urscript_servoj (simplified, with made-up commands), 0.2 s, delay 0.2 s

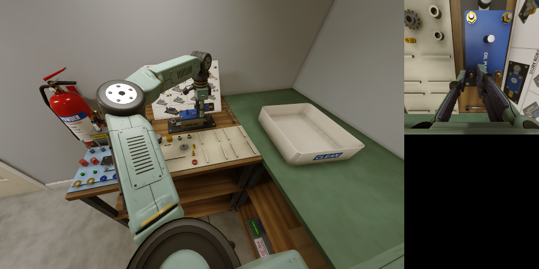R joints -20 113 98 73 66 89 -137, 803 -182 96, 0 0 -100, 100 -7 0, 21. Torso joints 598. Camera 234 -23 511, 68 -20 -70, -28 -96 0
servoj([-0.3416, 1.9692, 1.7164, 1.2679, 1.1490, 1.5592, -2.3984])
rq_move(210)
set_torso([0.598])

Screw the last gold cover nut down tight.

servoj([-0.3415, 1.9691, 1.7163, 1.2678, 1.1491, 1.5593, -2.4006])
rq_move(240)
